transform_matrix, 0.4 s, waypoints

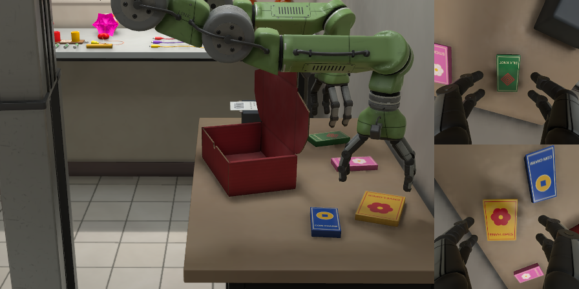R 598 -253 81, -1 0 -100, -90 45 1, 111, tips 18 -64 147, 18 63 147, -18 63 147, -18 -64 147. L 613 161 74, 0 0 -100, -22 98 0, 81, tips 18 49 147, 18 -48 147, -18 -48 147, -18 49 147. Base. Camera 150 -1457 625, 10 93 -36, 99 -10 0
right matrix: -0.446 -0.895 -0.015 0.598 -0.895 0.446 0.004 -0.253 0.003 0.015 -1.000 0.081; gripper: 0.111; thumb: 0.018 -0.064 0.147; index: 0.018 0.063 0.147; middle: -0.018 0.063 0.147; ring: -0.018 -0.064 0.147
left matrix: -0.975 -0.220 -0.003 0.613 -0.220 0.975 0.001 0.161 0.003 0.001 -1.000 0.074; gripper: 0.081; thumb: 0.018 0.049 0.147; index: 0.018 -0.048 0.147; middle: -0.018 -0.048 0.147; ring: -0.018 0.049 0.147
base: 0.000 0.000 0.000

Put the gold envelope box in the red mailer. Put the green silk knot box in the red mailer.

right matrix: -0.463 -0.886 -0.001 0.613 -0.886 0.463 0.000 -0.251 0.000 0.001 -1.000 0.074; thumb: 0.018 -0.064 0.146; index: 0.018 0.063 0.146; middle: -0.018 0.063 0.146; ring: -0.018 -0.063 0.146
left matrix: -0.975 -0.223 -0.001 0.612 -0.223 0.975 0.000 0.162 0.001 0.000 -1.000 0.074; index: 0.018 -0.049 0.147; middle: -0.018 -0.049 0.147
